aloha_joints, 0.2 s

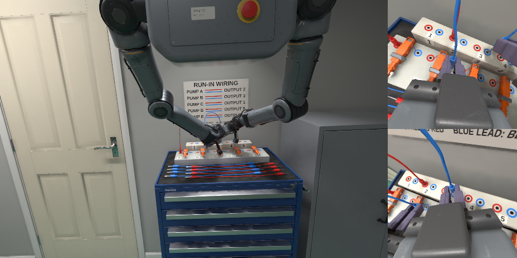R joints 20 8 -24 62 -15 -19 13, 655 -89 127, 73 38 -57, 47 -88 0, 13. L joints 34 -2 -87 47 38 -54 68, 583 4 92, 80 19 -57, 23 -97 1, 12. Torso joints 782. Base. Camera -547 59 463, 97 2 -23, 1 -100 -5
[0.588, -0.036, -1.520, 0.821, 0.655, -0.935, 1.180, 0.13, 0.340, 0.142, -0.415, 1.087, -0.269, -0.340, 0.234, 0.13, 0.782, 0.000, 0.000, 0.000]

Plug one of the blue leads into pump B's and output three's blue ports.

[0.581, -0.054, -1.519, 0.778, 0.645, -0.909, 1.197, 0.00, 0.346, 0.136, -0.419, 1.054, -0.262, -0.316, 0.225, 0.00, 0.782, 0.000, 0.000, 0.000]
